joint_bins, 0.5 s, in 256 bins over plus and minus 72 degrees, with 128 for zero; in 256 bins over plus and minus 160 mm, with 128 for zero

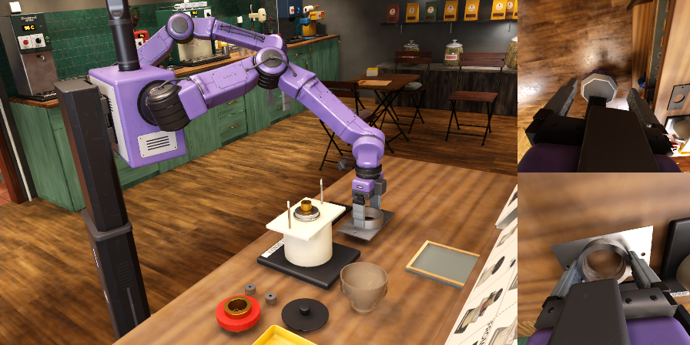R joints 107 5 -45 79 74 -60 21, 486 -529 48, 0 0 -100, -94 -34 0, 88. L joints 130 -7 29 64 5 -82 55, 586 35 253, 0 0 -100, 0 -100 0, 94. Torso joints 774. Base. Camera -286 -1295 633, 46 80 -38, 85 -52 -8

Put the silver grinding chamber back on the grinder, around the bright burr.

152 120 118 142 121 112 133 210 128 128 128 128 128 128 128 255 128 128 128 128
